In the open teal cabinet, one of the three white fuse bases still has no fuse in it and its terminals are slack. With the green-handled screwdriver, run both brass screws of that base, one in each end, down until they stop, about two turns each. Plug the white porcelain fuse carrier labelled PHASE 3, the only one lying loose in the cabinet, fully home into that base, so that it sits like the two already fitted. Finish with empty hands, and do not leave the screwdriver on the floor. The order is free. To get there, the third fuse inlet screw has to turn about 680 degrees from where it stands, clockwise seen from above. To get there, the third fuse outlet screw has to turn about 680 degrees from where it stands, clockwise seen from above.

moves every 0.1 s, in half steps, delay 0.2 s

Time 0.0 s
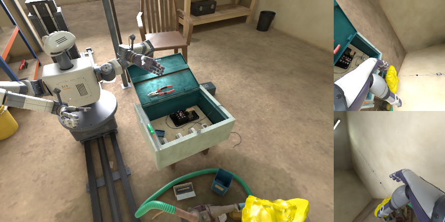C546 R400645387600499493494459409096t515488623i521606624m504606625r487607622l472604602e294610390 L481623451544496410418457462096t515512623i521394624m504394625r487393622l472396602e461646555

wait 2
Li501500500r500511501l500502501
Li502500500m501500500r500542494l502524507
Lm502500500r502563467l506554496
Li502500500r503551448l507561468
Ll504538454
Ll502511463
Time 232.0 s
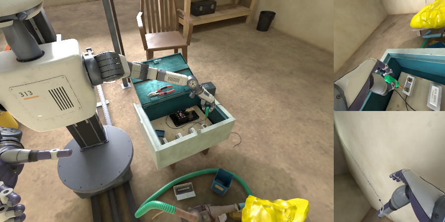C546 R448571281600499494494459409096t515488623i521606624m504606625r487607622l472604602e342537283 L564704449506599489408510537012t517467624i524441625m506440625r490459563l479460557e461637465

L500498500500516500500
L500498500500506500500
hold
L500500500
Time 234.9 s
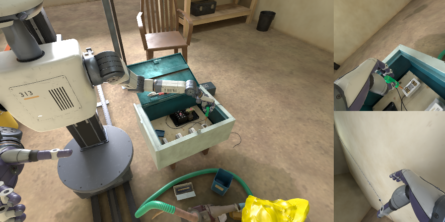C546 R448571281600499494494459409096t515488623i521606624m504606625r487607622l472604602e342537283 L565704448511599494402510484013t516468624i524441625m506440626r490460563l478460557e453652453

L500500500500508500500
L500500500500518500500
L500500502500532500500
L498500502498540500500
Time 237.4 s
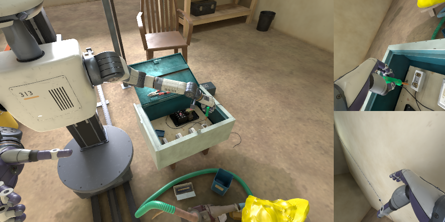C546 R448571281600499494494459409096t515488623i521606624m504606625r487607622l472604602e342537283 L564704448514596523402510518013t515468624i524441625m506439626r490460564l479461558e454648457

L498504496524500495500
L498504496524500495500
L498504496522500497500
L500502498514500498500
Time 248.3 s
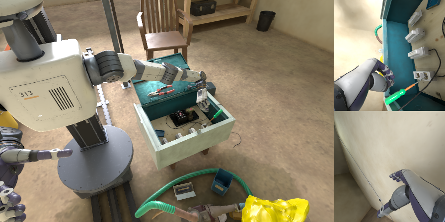C546 R448571281600499494494459409096t515488623i521606624m504606625r487607622l472604602e342537283 L564705451554574461550509586000t515459624i524447626m507447625r490460566l479461560e499630446

L510480494506484512500i500487500m500488500e462458561
L518482491508478514500i500496499
L522490491508472516500
L524494491508470516500t500501500
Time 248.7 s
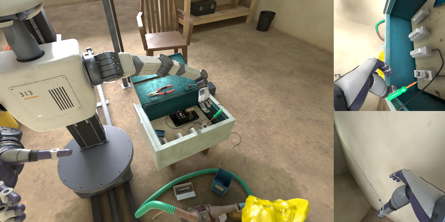C546 R448571281600499494494459409096t515488623i521606624m504606625r487607622l472604602e342537283 L567702450552580470539508592035t515478625i524428626m507428626r490460566l479461560e492623458

L526494489510470516500
L526494489509472518500
L526494489509472518500e510478502
L528496491509472518500e506484498
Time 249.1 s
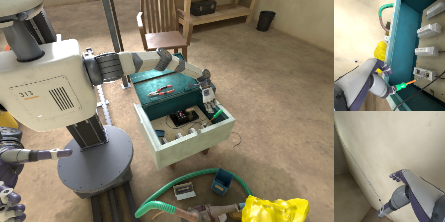C546 R448571281600499494494459409096t515488623i521606624m504606625r487607622l472604602e342537283 L572701449546588486518506598036t515478625i524428625m507427626r490460566l479461560e492616461

L526496491512472516500e510488498
L528494489510472516500e516486492
L528494489510472516500e516486490
L528496491509470518500e520488487
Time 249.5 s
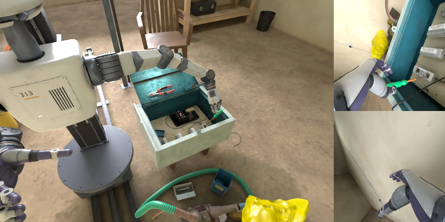C546 R448571281600499494494459409096t515488623i521606624m504606625r487607622l472604602e342536283 L577700447536593501497500600036t515478625i524428625m507427626r490460566l479461560e494613460

L524494493510474514500e520490489
L514496496506486508500
hold
hold
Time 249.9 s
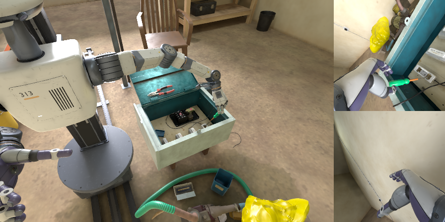C546 R448571281600499494494459409096t515488623i521606624m504606625r487607622l472604602e342537283 L581699446525596512481493598036t515478625i524428625m507427626r490460566l479461560e498612458

L504510504
L508518506
L510522506498500500500
L510520506
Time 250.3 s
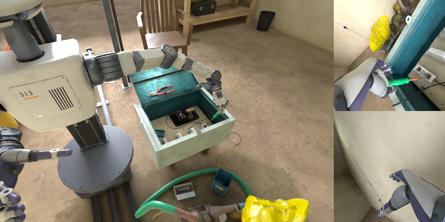C546 R448571281600499494494459409096t515488623i521606624m504606625r487607622l472604602e342537283 L582701447525596512481493598036t515478625i524428625m507427626r490460566l479461560e499614456

L510520506
L510520506
hold
hold
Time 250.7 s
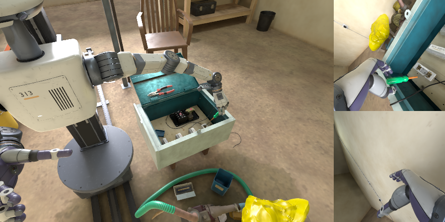C546 R448571281600499494494459409096t515488623i521606624m504606625r487607622l472604602e342537283 L584706448525596511481494598036t515478625i524428625m507427626r490460566l479461560e502619451

L500500500
hold
hold
Lt500494500i500505500m500506500
hold
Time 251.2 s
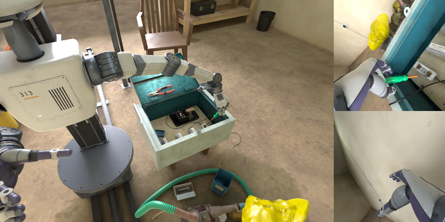C546 R448571281600499494494459409096t515488623i521606624m504606625r487607622l472604602e342537283 L584706448525596511481494598036t515478625i524428625m507427626r490460566l479461560e503620450

Lt500494500i500505500m500506500
Lt500495500i500505500m500506500
Lt500495500i500505500m500506500
Lt500495500i500505500m500506500
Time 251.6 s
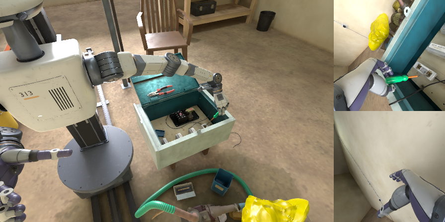C546 R448571281600499494494459409096t515488623i521606624m504606625r487607622l472604602e342537283 L585706448525596511481494598022t515472625i524434625m507435626r490460566l479461560e503620450

Lt500495500i500505500m500506500
Lt500499500i500505500m500501500
Li500505500
Li500505500
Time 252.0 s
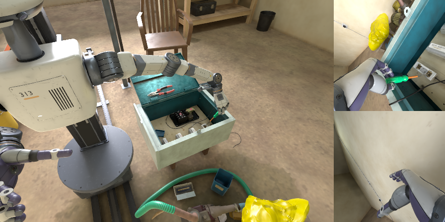C546 R448571281600499494494459409096t515488623i521606624m504606625r487607622l472604602e342537283 L585706448525596511481494598014t515469625i524440626m507439627r490460566l479461560e503620450

Lt500495499i500501500m500504499
Lt501490498i499502499m499506498r500500498l500499498
Lt501491498m499505498r500500497l501500497
Ll501500497
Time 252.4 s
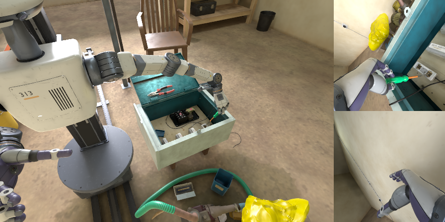C546 R448571281600499494494459409096t515488623i521606624m504606625r487607622l472604602e342537283 L584706448525596511481494598013t515469625i524442626m507439626r490460566l479461560e503620450

Lt500493498r500500497l500500497
Lr500500497
Li500503499l500499498
Lr500499498
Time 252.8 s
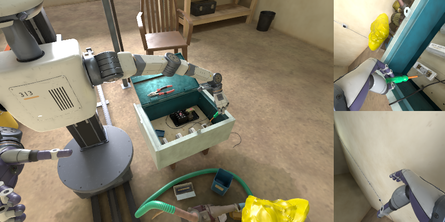C546 R448571281600499494494459409096t515488623i521606624m504606625r487607622l472604602e342537283 L584706448525596511481494598012t515467625i523442626m506439626r490460562l479461556e503620450

L496498502498500502500t500494499i500502499m500504499l500499499
L488494502496498504500
L480492501494498506500r499500500
L472490503494498508500m500504498l500500501
L468490503492496510500t501495498r500500501
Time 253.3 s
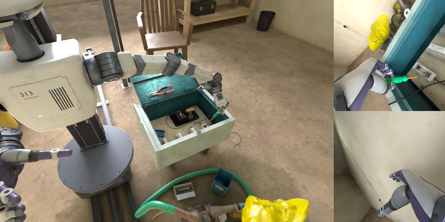C546 R448571281600499494494459409096t515488623i521606624m504606625r487607622l472604602e342537283 L583706448523597510480495598012t514468625i524443625m506439626r490459560l479460554e502619451

L464492503490496512500
L464494503490498512500m500503499r500500501
L464496503490498512500i499500500
L466498503490498512500r500500501l501500501
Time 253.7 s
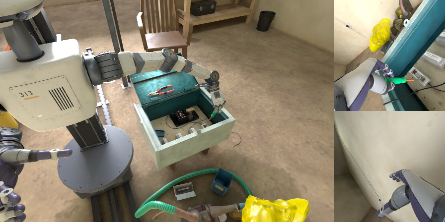C546 R448571281600499494494459409096t515488623i521606624m504606625r487607622l472604602e342537283 L576703449516599504478500598011t514468625i524443625m506439626r490459561l478460555e497616457

L466498503490498510500t501496499
L470500503492500510500
L474500503494500508500
L482502501496500506500
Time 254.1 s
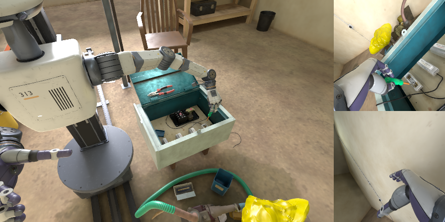C546 R448571281600499494494459409096t515488623i521606624m504606625r487607622l472604602e342537283 L569702449509600497477505597011t515467624i523443625m506439626r490459562l479460556e494615460

L488502502496500504500
L494502500
hold
hold
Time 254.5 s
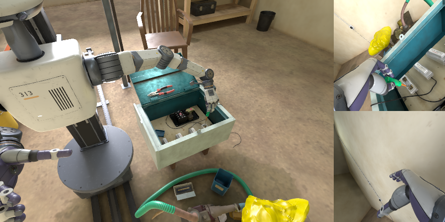C546 R448571281600499494494459409096t515488623i521606624m504606625r487607622l472604602e342537283 L565702449506600494477507597011t515467624i523443625m506439626r490459562l479460556e493615461

Lt499497500
hold
L500494500
L500486500e492494508
L500478498e490492512
L500474498500500498500e484490516
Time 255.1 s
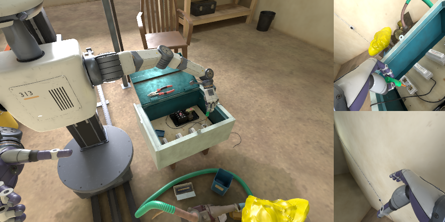C546 R448571281600499494494459409096t515488623i521606624m504606625r487607622l472604602e342537283 L565701449505600494477507597012t515468625i523443625m506439626r490459562l479460556e493615461

L498482496505504480500e455498531
L496492492509506460500e423514542
L494496490509504450500e405536539
L496500488509500452500e405552525
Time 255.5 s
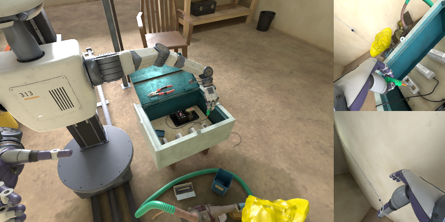C546 R448571281600499494494459409096t515488623i521606624m504606625r487607622l472604602e342537283 L565697448519598497480507598012t515467625i523443625m506439626r490459562l479460556e484614467

L498502488509498454500e410566509
L498504488509496454500e414568497
L498504488509498454500e424560490
L498508488509496454500
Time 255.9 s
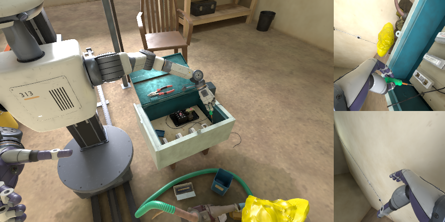C546 R448571281600499494494459409096t515488623i521606624m504606625r487607622l472604602e342537283 L566697446550586504481506598012t515467625i523443625m506439626r490459562l479460556e465626470

L498506486509492460500
L500506486507486468500
L504504484507472480500
L506502484502462492500
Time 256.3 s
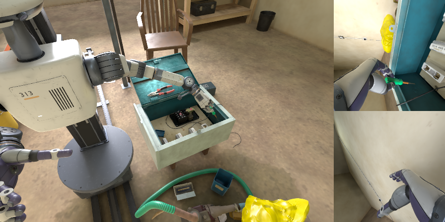C546 R448571281600499494494459409096t515488623i521606624m504606625r487607622l472604602e342537283 L566697444570570512479505598012t515467625i523443625m506439626r490459562l479460556e455635467

L507494482498470496500e541418541
L502496488498482498500
L500500498500486500500e540448517
L502500500500488500500e514484504
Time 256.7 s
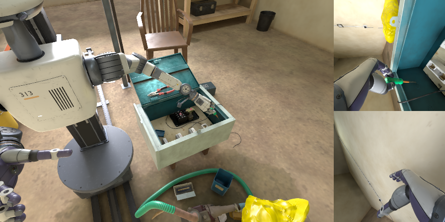C546 R448571281600499494494459409096t515488623i521606624m504606625r487607622l472604602e342537283 L568697441570565528458506591012t515467625i523443625m506439626r490459562l479460556e458624473

L500500500500486500500e500506498
L500502498502488502500e500508496
L500502496502488502500
L504500490500484500500
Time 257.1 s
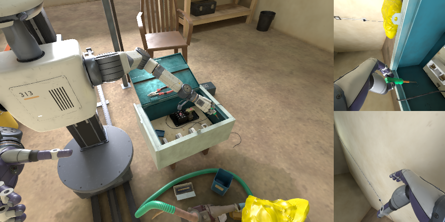C546 R448571281600499494494459409096t515488623i521606624m504606625r487607622l472604602e342537283 L568698442567566535450505586012t515467625i523443625m506439626r490459562l479460556e460623473

L506500488500470498500
L508500486500458500500
L509498482500454500500e511546474
L508498484496456504500e505558466
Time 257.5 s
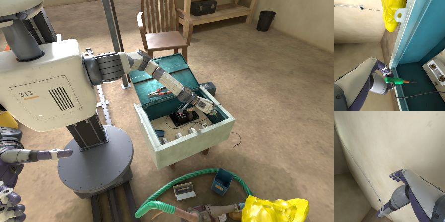C546 R448571281600499494494459409096t515488623i521606624m504606625r487607622l472604602e342537283 L569698440559566548434505575012t515467625i523443625m506439626r490459562l479460556e463625471

L508498486486460510500e507552468
L510496488478464513500e515534474
L510494490474466513500e519522479
L512494490474466513500e523516481
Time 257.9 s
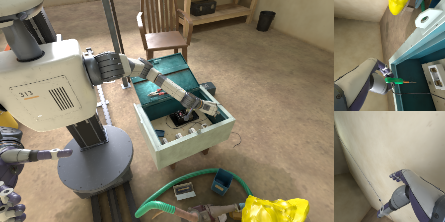C546 R448571281600499494494459409096t515488623i521606624m504606625r487607622l472604602e342537283 L570698438542572556416506554012t515467625i523443625m506439626r490459562l479460556e464634466

L512494492472466511500e523516481
L510496492472466509500e517518482
L508496498470464507500e511518482
L506496500470466505500
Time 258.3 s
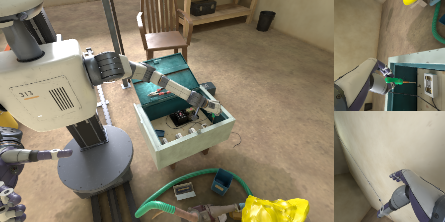C546 R448571281600499494494459409096t515488623i521606624m504606625r487607622l472604602e342537283 L571697435520586546404507528012t515467625i523443625m506439626r490459562l479460556e469639461

L504496502470466503500
L502496504470466503500
L502498506470466501500
L504498506470466497500
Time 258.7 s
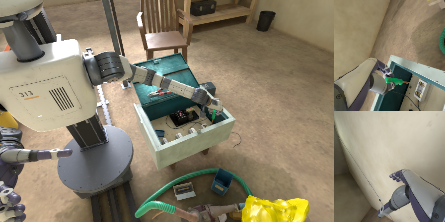C546 R448571281600499494494459409096t515488623i521606624m504606625r487607622l472604602e342537283 L572697435507595530400507502012t515467625i523443625m506439626r490459562l479460556e469643457

L502498506470466495500
L500498504474460495500
L502498502486448496500
L504500500496434498500
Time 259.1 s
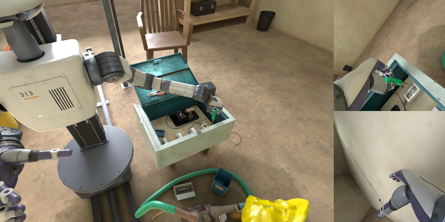C546 R448571281600499494494459409096t515488623i521606624m504606625r487607622l472604602e342537283 L572697436505599512403507479012t515467625i523443625m506439626r490459562l479460556e467648454

L504500500500424500500e542534431
L504500500502416500500
L504498502502408500500
L504498502502404500500e577506412
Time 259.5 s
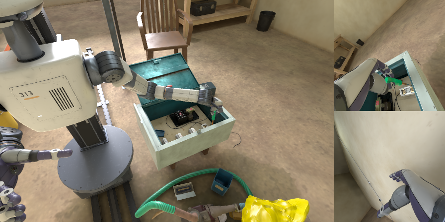C546 R448571281600499494494459409096t515488623i521606624m504606625r487607622l472604602e342537283 L572697436501600509429507429012t515467625i523443625m506439626r490459562l479460556e474657438

L504498502502402502500
L502496504502406502500
L502498502502414502500
L502498504502424502500
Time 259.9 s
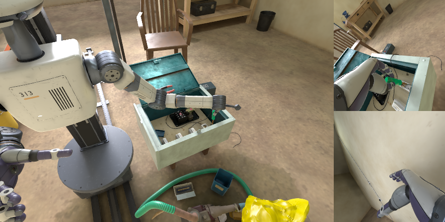C546 R448571281600499494494459409096t515488623i521606624m504606625r487607622l472604602e342537283 L572697436495600507482506402012t515467625i523443625m506439626r490459562l479460556e486658424

L502498504502436502500
L500498502502450500500
L498498500502466500500
L500498500502480500500
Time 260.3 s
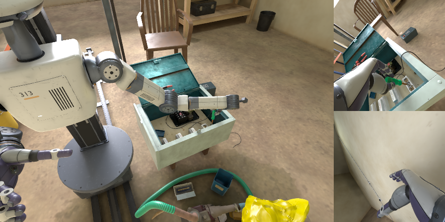C546 R448571281600499494494459409096t515488623i521606624m504606625r487607622l472604602e342537283 L572697437491600504537507407012t515467625i523443625m506439626r490459562l479460556e503649410

L500498502
L500498502500498500500
L500500500
hold
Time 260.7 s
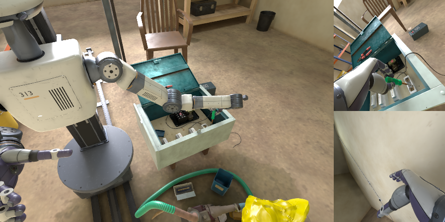C546 R448571281600499494494459409096t515488623i521606624m504606625r487607622l472604602e342537283 L572697437491599504545508411012t515467625i523443625m506439626r490459562l479460556e505647409

hold
hold
L506502504492490506500
L510506508488478510500
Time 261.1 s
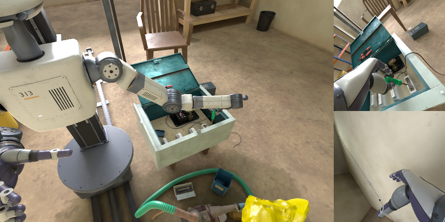C546 R448571281600499494494459409096t515488623i521606624m504606625r487607622l472604602e342537283 L572697437491600504545508411012t515467625i523443625m506439626r490459562l479460556e505647409

L506508504490462508500
L494510496496454504500
L492510494500466500500
L496512496
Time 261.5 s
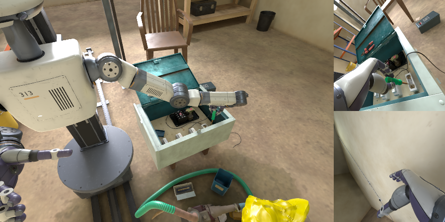C546 R448571281600499494494459409096t515488623i521606624m504606625r487607622l472604602e342537283 L573698437486599495564505424012t515467625i523443625m506439626r490459562l479460556e516633408

L498508500500498500500
L500502500
hold
hold
